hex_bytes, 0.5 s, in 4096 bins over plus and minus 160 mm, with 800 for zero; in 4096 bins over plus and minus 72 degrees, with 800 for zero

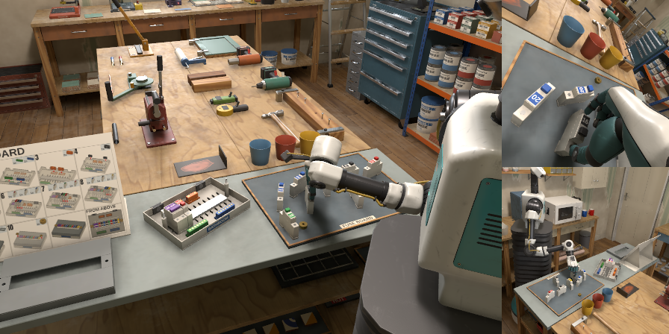R 178 738 1044, 0 100 0, 1 0 100, 37, tips 15 11 124, 15 82 125, 7 43 74, -10 40 66, -21 39 60. Base. Camera 812, 0 53 85, 100 1 0

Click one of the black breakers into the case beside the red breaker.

7FE803808800800800B1380083F8008017AB801800800800800800800800800800800800800
